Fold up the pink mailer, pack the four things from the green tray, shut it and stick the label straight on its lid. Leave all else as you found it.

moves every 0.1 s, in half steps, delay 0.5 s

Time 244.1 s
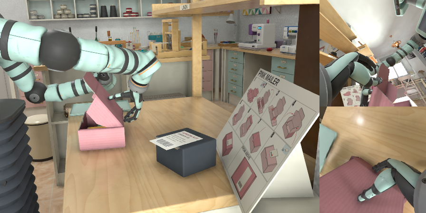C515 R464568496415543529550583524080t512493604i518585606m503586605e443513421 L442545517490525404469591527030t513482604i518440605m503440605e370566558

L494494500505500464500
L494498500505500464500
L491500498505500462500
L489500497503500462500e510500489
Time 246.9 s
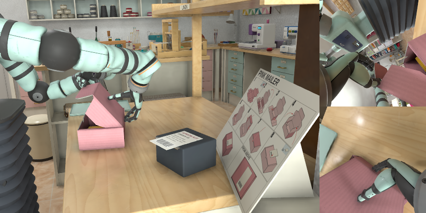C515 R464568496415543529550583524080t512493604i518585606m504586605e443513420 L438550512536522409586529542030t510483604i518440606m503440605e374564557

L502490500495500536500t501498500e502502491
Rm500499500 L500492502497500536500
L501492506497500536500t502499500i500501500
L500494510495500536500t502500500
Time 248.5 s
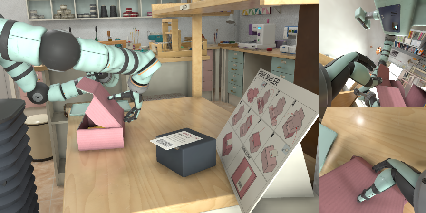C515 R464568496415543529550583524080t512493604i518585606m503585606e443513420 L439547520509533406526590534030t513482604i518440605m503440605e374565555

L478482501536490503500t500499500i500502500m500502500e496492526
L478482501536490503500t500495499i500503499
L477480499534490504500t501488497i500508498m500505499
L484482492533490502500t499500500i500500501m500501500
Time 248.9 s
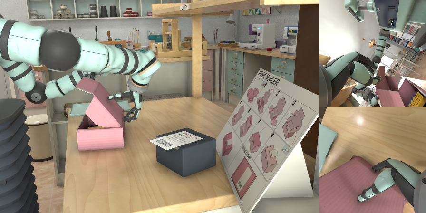C515 R464568496415543529550583524080t512493604i518585606m503585606e443513420 L435545521514554417521580556020t513477604i518444605m503445605e371565559

L491484482535490502500t500495498i500504499m500502499
L501486469536492503500t499507502i500495501m500498501
L506488459534490504500m500498501e551472508
L509488454534490504500e558470500
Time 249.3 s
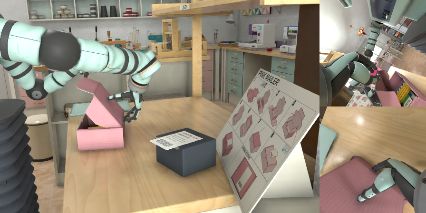C515 R464568496415543529550583524080t512493604i518585606m503585606e443514421 L431542522518575437513562577013t513473604i518448604m503447605e369563565

L509486452536490503500e563460503
L507486453535490502500
L507488455535490502500
L509488454535490502500
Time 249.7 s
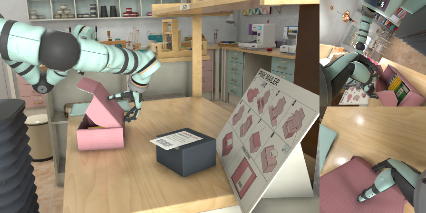C515 R464568496415543529550583524080t512493604i518585606m503585605e443513420 L430540518520590461505539592010t513471603i518449604m503448605e373558572

L509488454534490504500
L509490454534490504500e574432473
L508490457532490502500e566436465
L503492472519494501500
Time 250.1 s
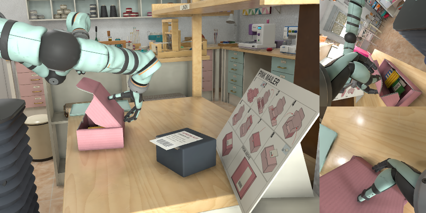C515 R464568496415543529550583524080t512493604i518585606m503585605e443513421 L432538509519597489496512599015t512475604i518446605m503447605e387549573

R498496499
hold
hold
hold
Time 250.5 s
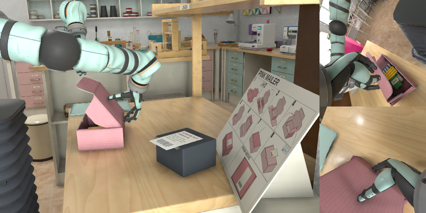C515 R464568496415543529550583524080t512493604i518585606m503585606e443513420 L435537500516597517488484598015t512475604i518446605m503447605e403533571

hold
L493512498500500506500
L487526499500502508500
L485526499501502498500
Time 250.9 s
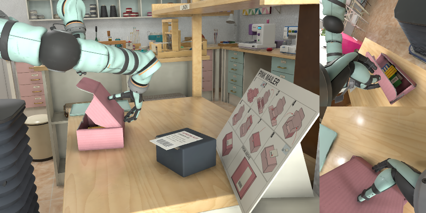C515 R464568496415543529550583524080t512493604i518585606m503585606e443513420 L435536498515596523487479597015t512475604i518446605m503447605e408528568

L487524499501500485500
L487522499502500475500
L489524499502500468500m500499500e467554490
L492526500502500468500e459560485
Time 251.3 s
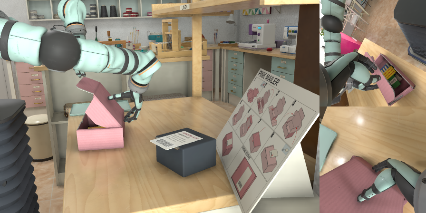C515 R464568496415543529550583524080t512493604i518585606m503585606e443513420 L434538498513597523488479597015t512475604i518446605m503447605e408529568

L494528500503500472500m500498501e457558486
L498528500502500477500m500497501
L502528501502500483500i500500501
L509528502m500496502
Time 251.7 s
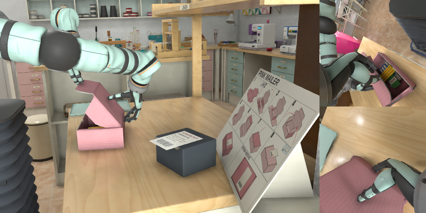C515 R464568496415543529550583524080t512493604i518585606m503585605e443513420 L432544498526594524485480597015t512475604i518446605m503448605e403536568

L513526501500500502500
R496498499501500496500 L513526501500500510500i499500500m500495503
R492498500502500491500 L511526501499500515500
R491500498501500487500m500498500 L506526500498500517500m500494503
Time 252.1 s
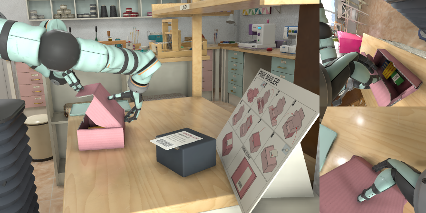C515 R464568496415543529550583524080t512493604i518585606m503586605e443514420 L432550497543587525482482597015t512475604i518447605m504449604e395548565

R489500499502500483500 L504528499498498517500e494506493
R489500499501500481500 L504528499500498516500e496508493
R489500499501500479500 L504528501499500519500m499494502e499504494
R489502499502500477500 L507526502499500519500m499494502
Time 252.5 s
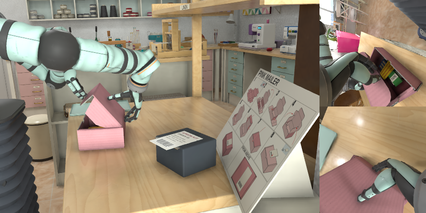C515 R464568496416545529552582524081t512493604i518585606m503586605e443513420 L434556498541588525482481597015t512475604i518447606m504448604e390552564

R489502499502500477500t500501500 L508524500498500517500
R491500498501500485500 L506514499
hold
hold
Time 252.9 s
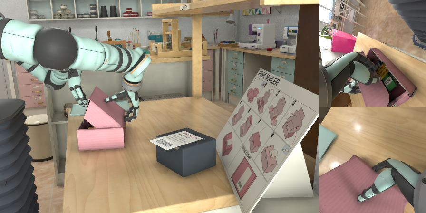C515 R462569496423556530563573525080t513492604i518585606m503586605e443512414 L435563498529593524484480597015t512475604i517447606m504447605e389553564

R492502500501500485500 L492506500500500502500m499497501
R487506499501500473500 L485512498501500504500
R485506498502500467500t499503501m500501500 L481506497500500506500m500499500
R484506500504500466500t498503501 L477500499500500508500
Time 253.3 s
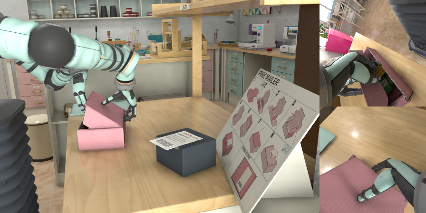C515 R461570495431566531572564526080t513492604i518585606m503585605e443511409 L436567498520595523487479597016t512475604i517447606m503445606e389553563

R485508499503500470500 L474492502500500508500m500501500
R488508501502500477500 L477484508496500507500m500502499
R490506500501500481500t497502500 L489474523483496506500m500503499e481502521
R494506500501500481500 L503468538473492507500e466506529
